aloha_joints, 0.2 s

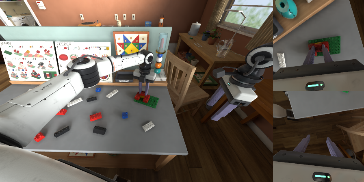R joints 106 44 -105 93 -79 86 -42, 498 -240 147, 0 0 -100, 100 -2 0, 73. L joints 85 9 -93 44 90 -84 28, 615 119 49, 0 0 -100, -11 -99 0, 30. Torso joints 320. Base. Head 17 44. Camera 148 24 513, 69 21 -69, 30 -95 0
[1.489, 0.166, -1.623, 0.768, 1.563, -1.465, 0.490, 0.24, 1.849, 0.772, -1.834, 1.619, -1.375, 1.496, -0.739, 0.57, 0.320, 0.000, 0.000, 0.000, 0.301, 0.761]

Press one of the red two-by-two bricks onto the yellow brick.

[1.473, 0.157, -1.623, 0.748, 1.557, -1.452, 0.479, 0.00, 1.847, 0.769, -1.835, 1.613, -1.375, 1.496, -0.742, 0.57, 0.320, 0.000, 0.000, 0.000, 0.300, 0.761]
